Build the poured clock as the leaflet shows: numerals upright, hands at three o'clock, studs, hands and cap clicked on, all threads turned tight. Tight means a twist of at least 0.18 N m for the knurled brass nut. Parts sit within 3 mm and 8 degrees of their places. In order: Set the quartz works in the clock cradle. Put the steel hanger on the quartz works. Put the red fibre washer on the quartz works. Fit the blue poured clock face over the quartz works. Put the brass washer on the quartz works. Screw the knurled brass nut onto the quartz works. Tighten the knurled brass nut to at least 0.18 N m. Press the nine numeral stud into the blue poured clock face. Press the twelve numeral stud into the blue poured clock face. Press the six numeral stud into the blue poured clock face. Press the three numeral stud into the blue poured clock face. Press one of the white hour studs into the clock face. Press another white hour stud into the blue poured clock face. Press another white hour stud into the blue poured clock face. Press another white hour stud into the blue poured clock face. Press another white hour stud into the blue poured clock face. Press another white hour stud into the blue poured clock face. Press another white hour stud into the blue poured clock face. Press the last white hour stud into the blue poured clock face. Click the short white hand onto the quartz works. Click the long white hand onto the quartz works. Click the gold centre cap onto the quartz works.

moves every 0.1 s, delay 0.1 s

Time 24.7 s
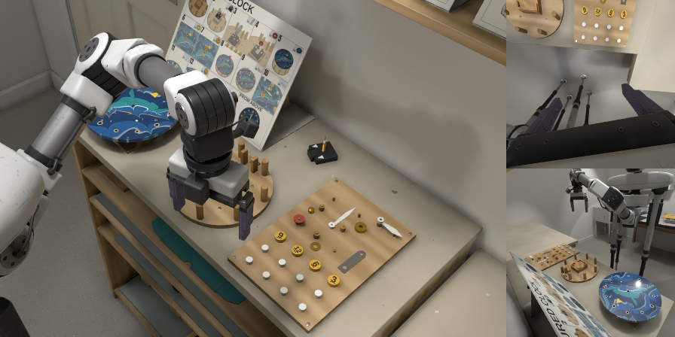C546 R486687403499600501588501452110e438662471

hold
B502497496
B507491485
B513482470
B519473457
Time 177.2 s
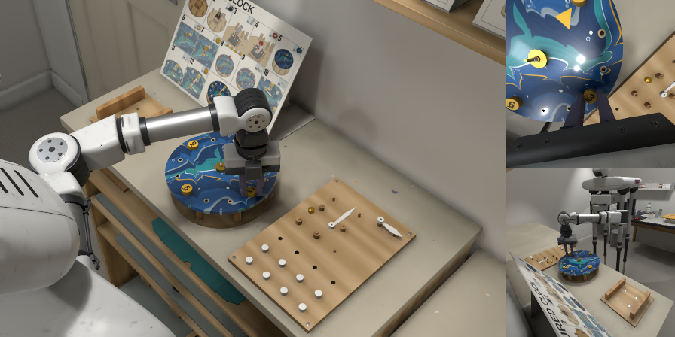C546 R502742467500600501599500511022e417692439

R500498499
R500497499
hold
hold
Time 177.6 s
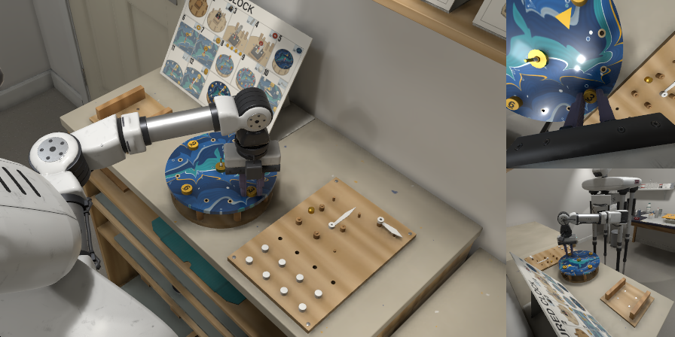C546 R502741467500600500599500511022e417692439

hold
R500500500500500500500
hold
hold
hold
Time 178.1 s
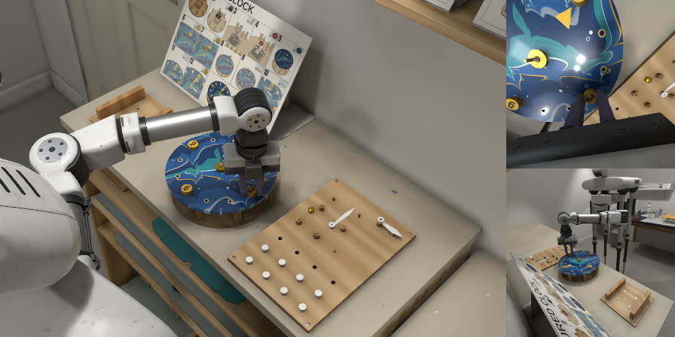C546 R502742467500600500599500510022e417692439

R500500500
hold
hold
hold
hold
R500500500500500500511
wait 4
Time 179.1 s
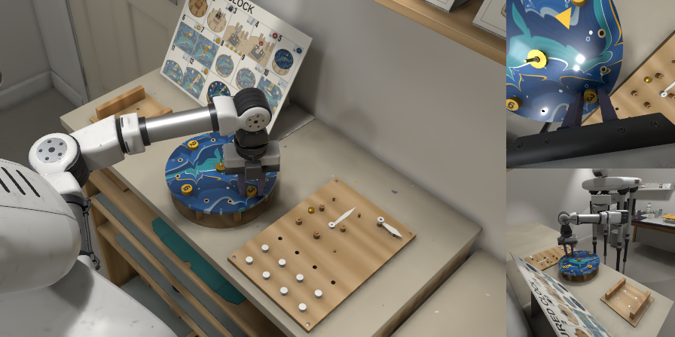C546 R502741467500600500599500510033e417692439

hold
R500494500500500501500
R500483500
R502482490499501500493
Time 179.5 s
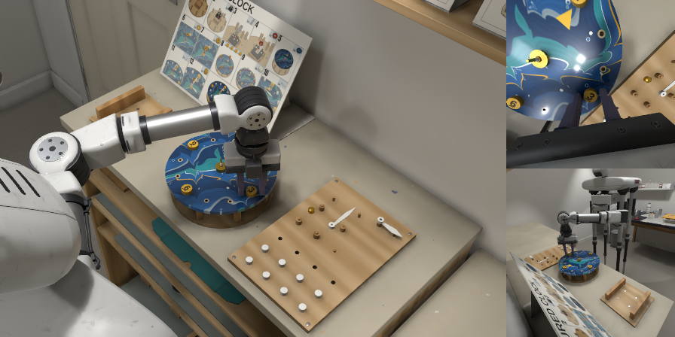C546 R502738467499600500599501510033e418690438

R507493475
R510507463500500500500
R512518457
R511523458
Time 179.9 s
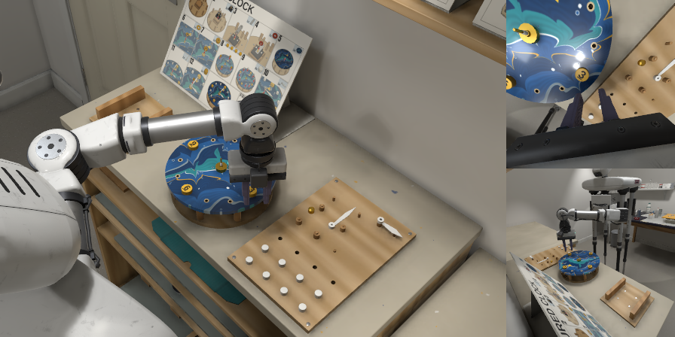C546 R506741451499600500599501510026e418690438

R510524463
R508519471
R506513480
R503507489
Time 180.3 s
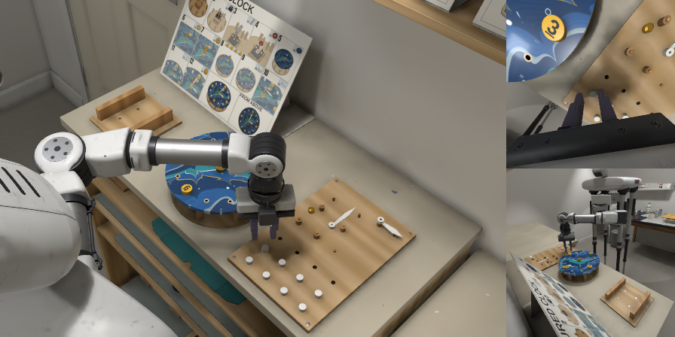C546 R509748440499600500599501510026e420693439

R501503496
hold
hold
R500508500
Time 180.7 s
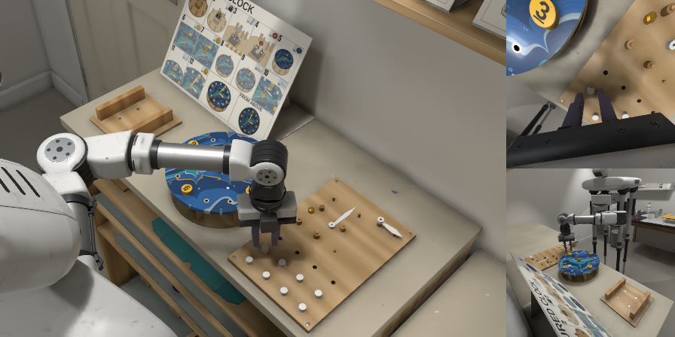C546 R509749439499600500599501510026e420693440

R501515500
R501515500
R500510500500500501480
R499505500
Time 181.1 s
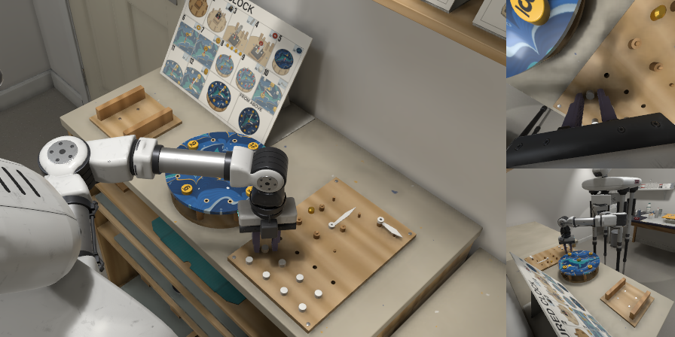C546 R510754439499600500599501510026e420696440

hold
hold
R500500500
hold
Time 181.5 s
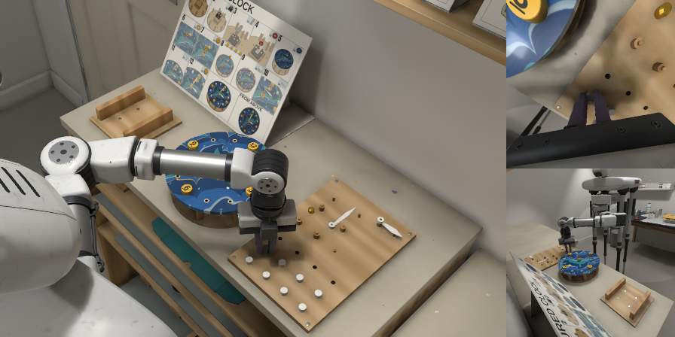C546 R509755439499600500599501510013e420696440

R500499500
R500491500
R499480503
R494472516
R487467531
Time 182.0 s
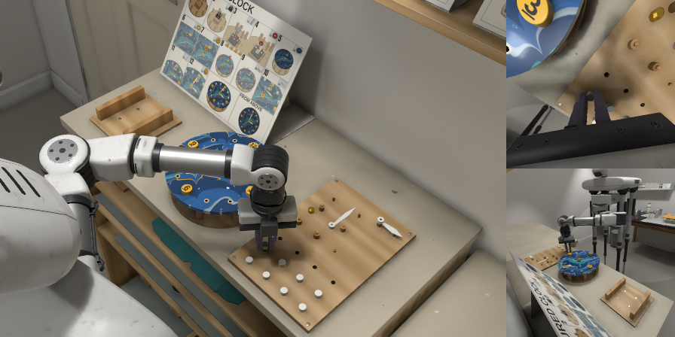C546 R509749440499600500600501510013e419692439

R482465541
R479466547
R477472552500500500500
R476480555
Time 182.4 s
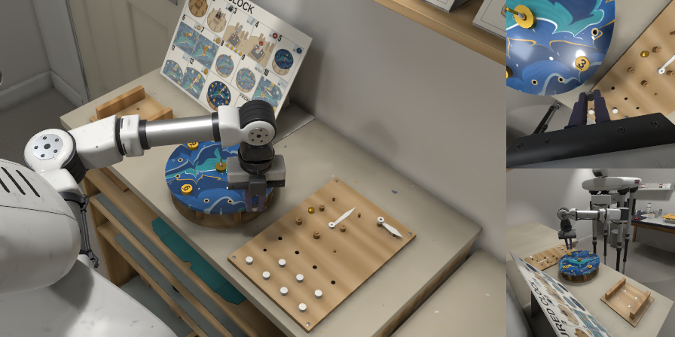C546 R501735459499600499599501510013e415688437

R474486558
R474489559
R474496558
R474505558
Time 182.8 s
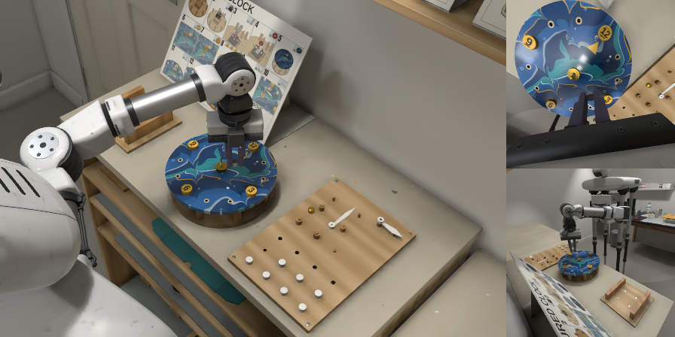C546 R490729483499600498600501510013e417687437

R476515554
R478520549
R485519535
R491514522
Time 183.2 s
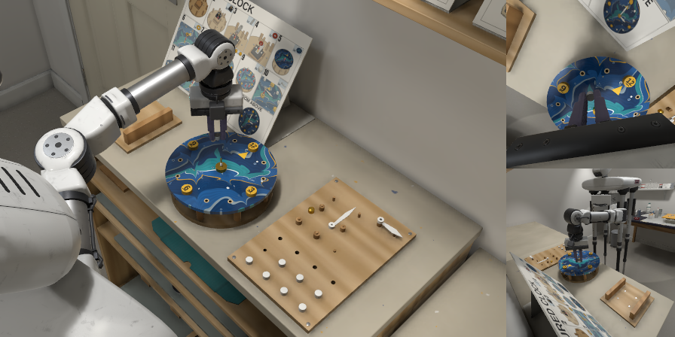C546 R480734505499600498599501510013e422691440

R496507510
R499503503
R500501500500500500500
hold
